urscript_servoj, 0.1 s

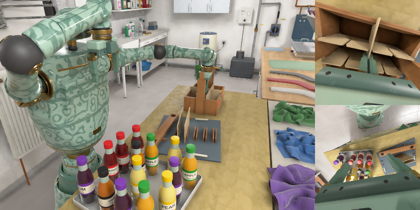R joints 135 31 -78 112 -97 131 -138, 332 -103 1207, 0 0 -100, 0 100 0, 110. L joints 102 61 -94 63 126 -108 39, 550 515 952, 0 0 -100, 3 -100 0, 3. Torso joints 280. Base. Camera 826 -724 1440, -39 82 -42, 91 42 -2
servoj([2.3630, 0.5387, -1.3652, 1.9509, -1.6883, 2.2831, -2.4108]) # right
rq_move(0) # right
servoj([1.7851, 1.0585, -1.6389, 1.1040, 2.2054, -1.8787, 0.6727]) # left
rq_move(247) # left
set_torso([0.280])
set_base([0.000, 0.000, 0.0000])

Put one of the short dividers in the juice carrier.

servoj([2.3633, 0.5376, -1.3659, 1.9493, -1.6886, 2.2836, -2.4118]) # right
servoj([1.7821, 1.0563, -1.6388, 1.1000, 2.2038, -1.8752, 0.6694]) # left
rq_move(217) # left
